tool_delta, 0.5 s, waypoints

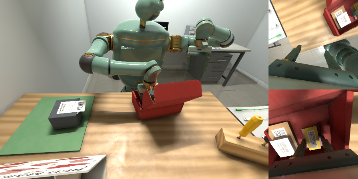R 97 470 522, 0 100 0, -96 0 -27, 50. L 373 297 639, 7 98 -20, -87 16 46, 80. Base. Camera 498, 3 59 81, 100 -5 0

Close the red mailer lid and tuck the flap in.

R480535403500499500489 L500500500 B500500500
